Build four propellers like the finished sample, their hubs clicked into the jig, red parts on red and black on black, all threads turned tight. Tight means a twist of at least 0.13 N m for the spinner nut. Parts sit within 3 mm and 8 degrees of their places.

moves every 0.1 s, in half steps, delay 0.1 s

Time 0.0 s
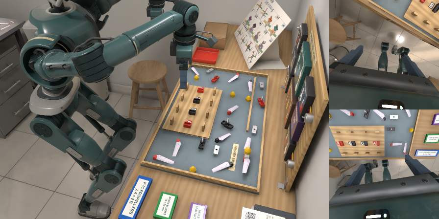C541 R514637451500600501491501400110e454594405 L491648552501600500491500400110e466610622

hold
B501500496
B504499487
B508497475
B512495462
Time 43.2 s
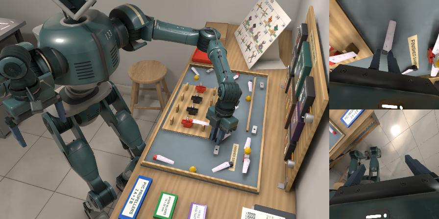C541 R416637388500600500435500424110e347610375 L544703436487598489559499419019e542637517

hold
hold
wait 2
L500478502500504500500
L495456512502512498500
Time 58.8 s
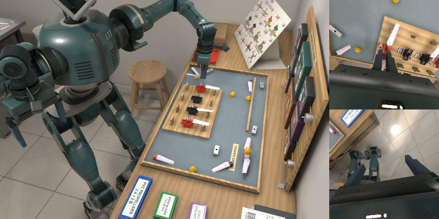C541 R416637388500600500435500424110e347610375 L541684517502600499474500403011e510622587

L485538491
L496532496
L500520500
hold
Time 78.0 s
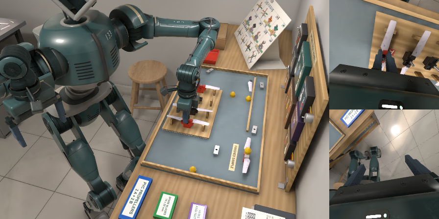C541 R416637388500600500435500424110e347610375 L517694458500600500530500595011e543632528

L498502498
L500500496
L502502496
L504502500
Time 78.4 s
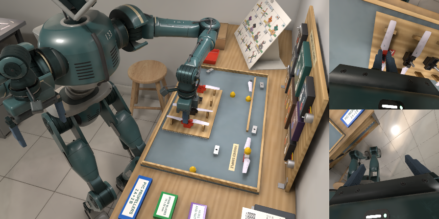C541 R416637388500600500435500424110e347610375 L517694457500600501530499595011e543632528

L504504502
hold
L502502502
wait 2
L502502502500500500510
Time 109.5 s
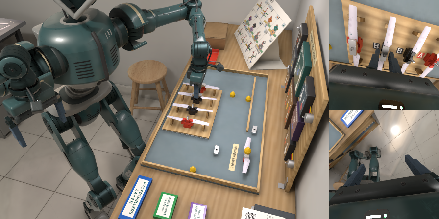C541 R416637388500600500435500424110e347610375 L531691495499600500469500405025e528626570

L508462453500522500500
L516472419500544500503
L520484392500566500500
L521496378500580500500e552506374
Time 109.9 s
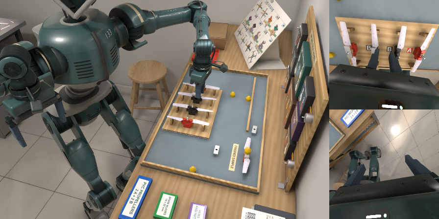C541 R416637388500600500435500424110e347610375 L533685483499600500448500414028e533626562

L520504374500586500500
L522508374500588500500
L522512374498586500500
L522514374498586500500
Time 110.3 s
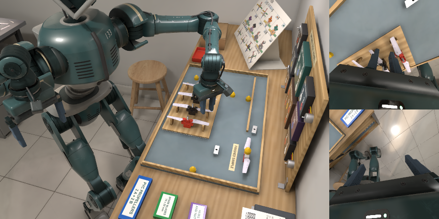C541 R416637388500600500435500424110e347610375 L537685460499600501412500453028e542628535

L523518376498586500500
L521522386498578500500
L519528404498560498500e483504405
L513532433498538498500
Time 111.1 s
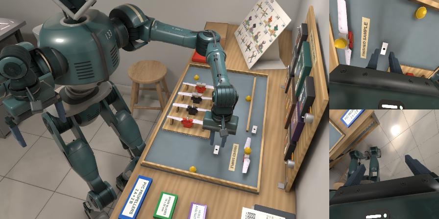C541 R416637388500600500435500424110e347610375 L543694425500600500404500529028e539632500

hold
hold
L500496500500502500500
L500494500
L500498500
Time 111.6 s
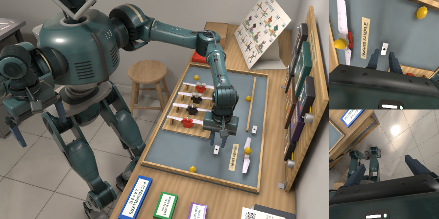C541 R416637388500600500435500424110e347610375 L543694425500600501405500530028e539633500

L500504500
hold
hold
hold
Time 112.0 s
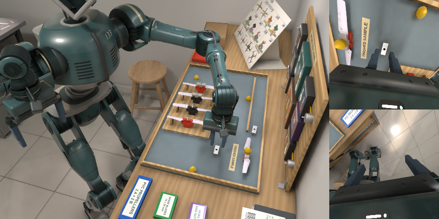C541 R416637388500600500435500424110e347610375 L543694425500600500405500530028e539633500

L498520500
L498540500
L500548500
L500540500500500498500
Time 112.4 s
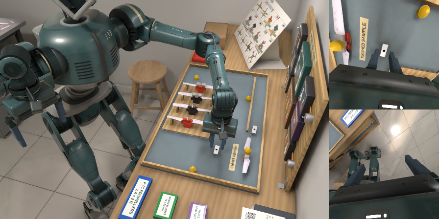C541 R416637388500600500435500424110e347610375 L543698425500600501405500530028e539635500

L500524500
L500510500
hold
hold
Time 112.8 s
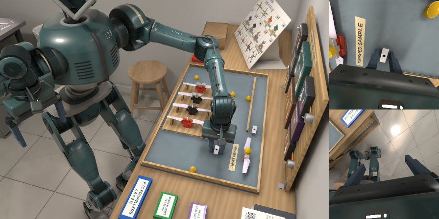C541 R416637388500600500435500424110e347610375 L543704425501600501405501530028e538637499

L500498500500500500472
hold
hold
hold
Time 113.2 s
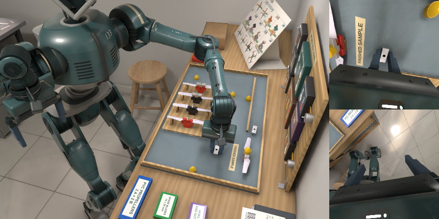C541 R416637388500600500435500424110e347610375 L543704425501600501405501530016e538637499

hold
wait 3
L500484502500498500500
L496464504500490500500
L487442517500462500500
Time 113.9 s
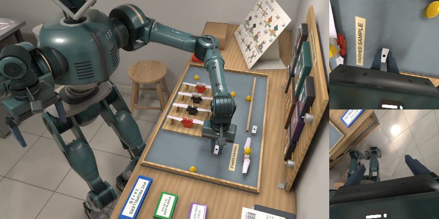C541 R416637388500600500435500424110e347610375 L543703425501600501405501530015e538637499

L474434532500434500500e515466535
L462436549500414500500
L453446562500404502500
L447460570500400502500
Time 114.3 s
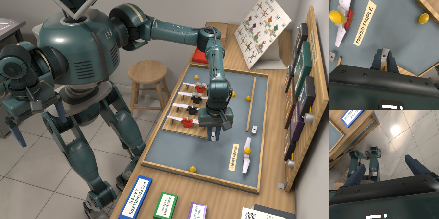C541 R416637388500600500435500424110e347610375 L538690431501600500401501489015e541631507

L444468575500398500500
L442476575500400500500
L445484572500406500500e503494560
L453496564500424502500e500496550
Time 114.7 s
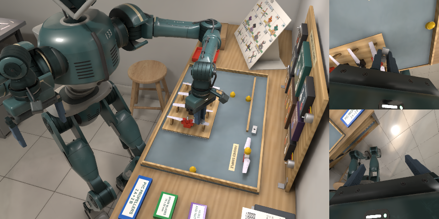C541 R416637388500600501435500424110e347610375 L527683446501600499432500426015e543630520

L460510551500446502500
L476522532500470500500
L491526513500488500500
L498518502
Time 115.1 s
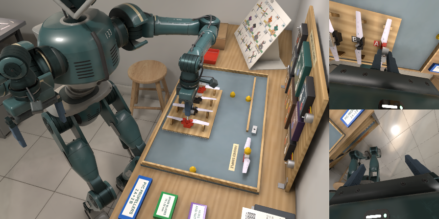C541 R416638388500600501435500424110e347610375 L519683456500600499466499406015e543630529

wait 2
L500500500
hold
L500506500502498500500
L500510498
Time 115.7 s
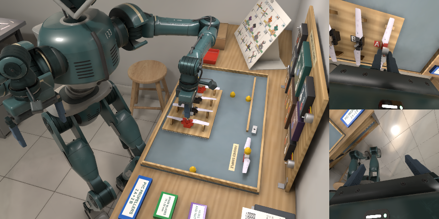C541 R416637388500600500435500424110e347610375 L519686457500600499469499405015e543631530

L500514498
L498514500
L498516500
L500520500
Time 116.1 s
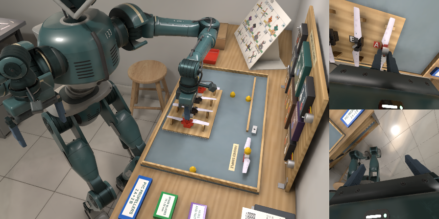C541 R416637388500600500435500424110e347610375 L519689457500600500470500405015e543632529

L500520500
L500518500
hold
L500504500
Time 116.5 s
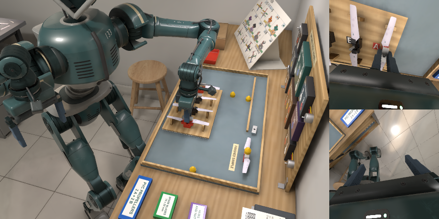C541 R416637388500600500435500424110e347610375 L519693457500600500470500405015e542634529

hold
hold
hold
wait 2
L502502500
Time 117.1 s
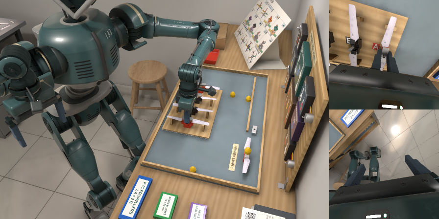C541 R416637388500600500435500424110e347610375 L519693457500600499470500405015e542634529

hold
hold
L500502500500500500510
L500502500500500500509
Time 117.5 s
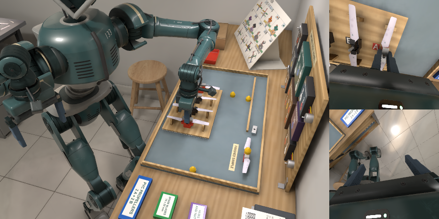C541 R416637388500600500435500424110e347610375 L519693457500600500470500405015e542634529

hold
hold
L500496500
L500482500
L508464499500496500500
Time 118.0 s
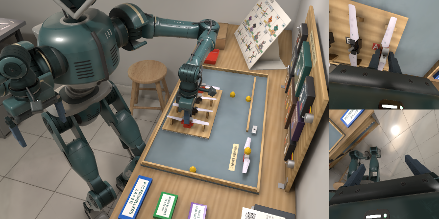C541 R416637388500600500435500424110e347610375 L519693457500600500470500405024e542634529

L540460497500480500500
L578466496500458500500
L612480493500432500500e501482514
L632494492500412500500
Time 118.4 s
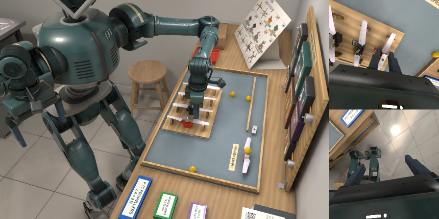C541 R416637388500600500435500424110e347610375 L530686456500600499490499401024e543631531

L638504491500404500500
L640508491500402500500
L640514491502402500500
L638518491502404498500
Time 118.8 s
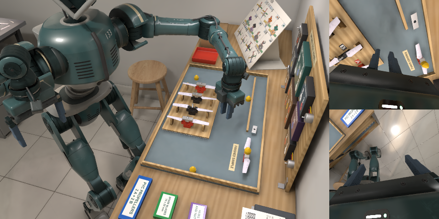C541 R416637388500600500435500424110e347610375 L559686455499600500556500417024e543630529

L624524492502416498500e500502442
L604530494500434498500
L568532495500462498500
L534532495500484498500
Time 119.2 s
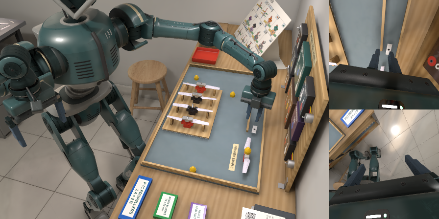C541 R416637388500600500435500424110e347610375 L583691454499600500591501459024e543631518

L512522497
hold
hold
hold
hold
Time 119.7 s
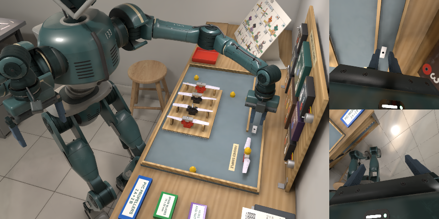C541 R416637388500600500435500424110e347610375 L585695453499600500592501462024e542633514

hold
L498518500
L498536500498498500500
L498546500
L500540498
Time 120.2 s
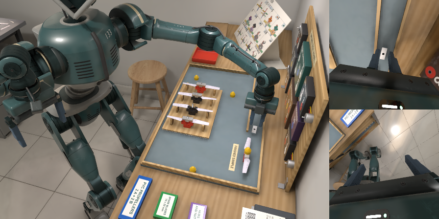C541 R416637388500600500435500424110e347610375 L585698453499600500593500462024e542635514

L500524498500500498500
L500516500500500498476
hold
hold
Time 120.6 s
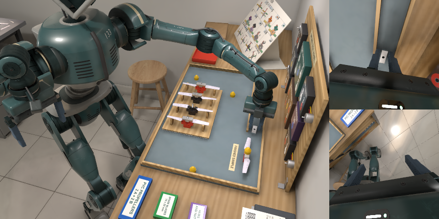C541 R416637389500600500435500424110e347610375 L584702453499600500593500462020e541637514

hold
L504514500
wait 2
L502514500500500500510
L502514500500500500508
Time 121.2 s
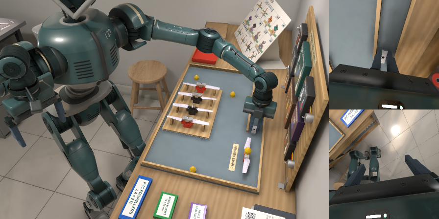C541 R416637389500600500435500424110e347610375 L585702453500600499593500462015e541637514

hold
hold
L500490502
L502480502
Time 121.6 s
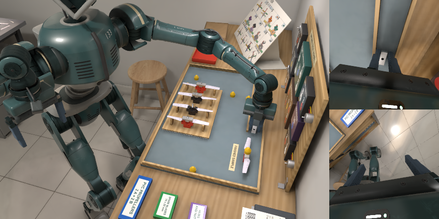C541 R416637388500600500435500424110e347610375 L585704453500600499593500462023e541638514

L500464500
L500452498
L500458500
L502478500502502500500
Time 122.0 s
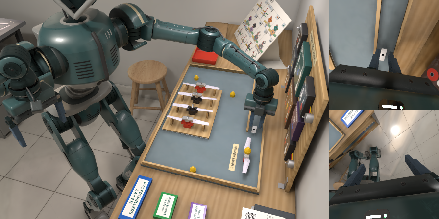C541 R416637388500600500435500424110e347610375 L585699453500600499593500463023e542635515

L500496500
hold
hold
hold
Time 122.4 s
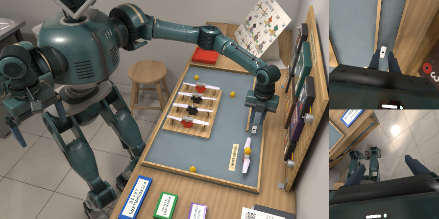C541 R416637388500600500435500424110e347610375 L585695453500600500592500462023e542634515

L498520500500498500500
L498538500498498500500
L498548500
L498540498e498508496
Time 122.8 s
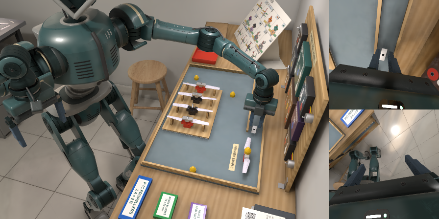C541 R416637388500600500435500424110e347610375 L585700453500600499593500463023e542636515

L498524498e500502494
L500516498500500500477
hold
hold
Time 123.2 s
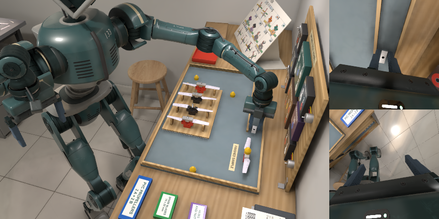C541 R416637389500600500435500424110e347610375 L584702453499600500593501463019e541636514

L504516498
hold
hold
L502516500500500500510
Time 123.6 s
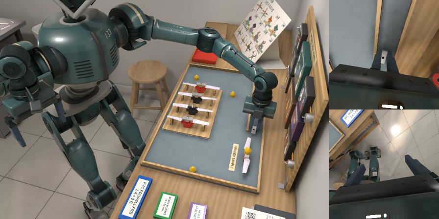C541 R416637389500600500435500424110e347610375 L584702453500600499593500462015e541636514

L502516500500500500508
hold
hold
L498490500
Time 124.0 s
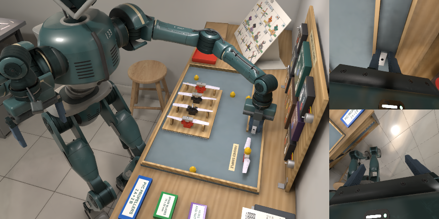C541 R416637388500600500435500424110e347610375 L585704453500600499593500462022e541637514

L498478500
L500460500
L500446502
L502454502502502500500
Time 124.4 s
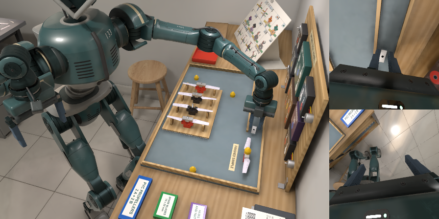C541 R416637388500600500435500424110e347610375 L585699453500600499593500463023e542636515

hold
hold
hold
L498520498
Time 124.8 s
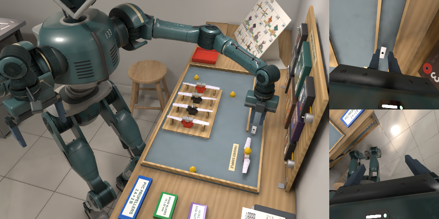C541 R416637388500600500435500424110e347610375 L585695453500600500592500462023e542633515

L498536498
L498544498
L500536498500500498500
L498522500
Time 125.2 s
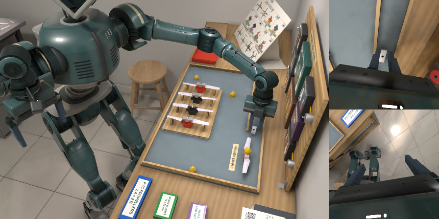C541 R416637388500600500435500424110e347610375 L585702453500600500592500462023e542636514

L500512500
L500512500500500500477
hold
hold
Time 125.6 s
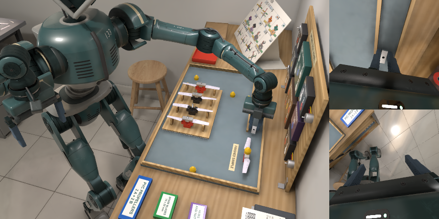C541 R416637389500600500435500424110e347610375 L584702453500600500592500461016e541637514

hold
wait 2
L502512500500500500510
L502512500500500500508
hold
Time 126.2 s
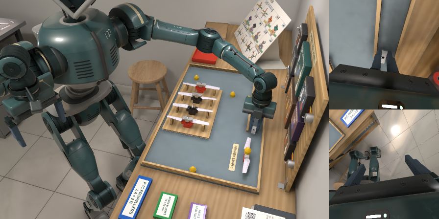C541 R416637389500600500435500424110e347610375 L584702452500600500592500462015e541637514

hold
L498492502
L498480502
L500464502
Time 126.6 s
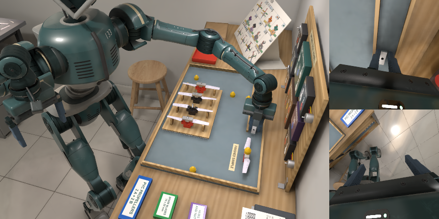C541 R416637388500600500435500424110e347610375 L585703452501600500592499462022e541637514

L500448500
L502456502500498502500
hold
hold
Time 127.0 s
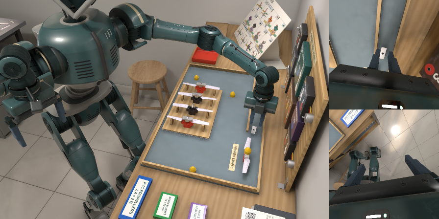C541 R416637388500600500435500424110e347610375 L585696453501600500592499462023e542634515

hold
L498520498
L496538496
L496546496498502500500
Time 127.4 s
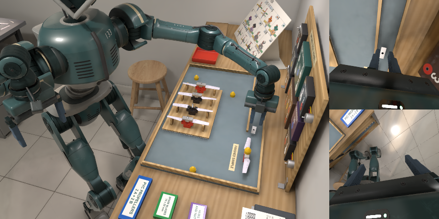C541 R416637388500600500435500424110e347610375 L585696453500600500593500463023e542635515

L498540498e498512498
L500524500
L500516500500500500477
hold
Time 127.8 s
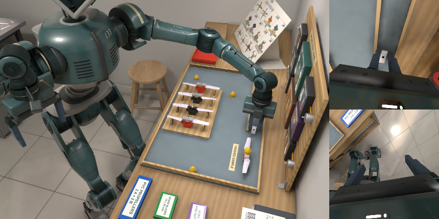C541 R416637389500600500435500424110e347610375 L584702452500600499592500462023e541637514

hold
hold
L504516500
hold
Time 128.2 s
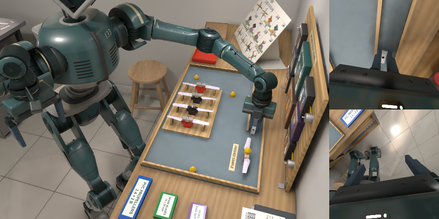C541 R416637389500600500435500424110e347610375 L584702452499600499592500462015e541637514

hold
L504516502502500500510
L504516502502500500508
L500510500
hold
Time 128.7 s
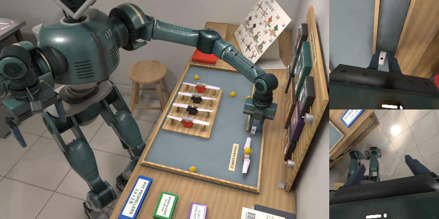C541 R417638388500600500435500424110e347610375 L585704452499600499592500462023e541637513

L498492500
L498480500
L498462500
L500444502
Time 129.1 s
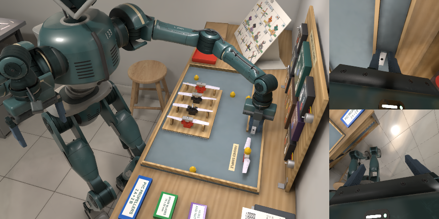C541 R417637388500600500435500424110e347610375 L585703452500600500592500462022e541637514

L502450504500498500500
hold
L500498502502500500500
hold
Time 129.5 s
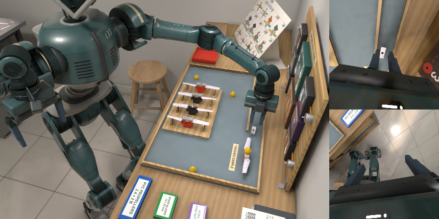C541 R416637388500600500435500424110e347610375 L585694453500600499593500462023e542634515

hold
hold
L500498498500512500531
L500496498500524500500
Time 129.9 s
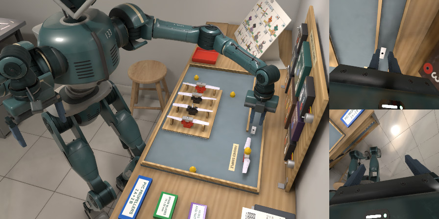C541 R416637388500600500435500424110e347610375 L585695453500600500592500461023e542634515

L500496498500532500500
L500496498500538500500
L498496498498544500500
L498496496498548500500
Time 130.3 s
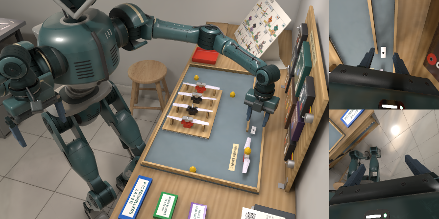C541 R416637388500600500435500424110e347610375 L585694452500600500580500440054e542633515

L498498496500556502500e500494494
L498498494500562500500
L498496494500570500500
L498496496500578500500
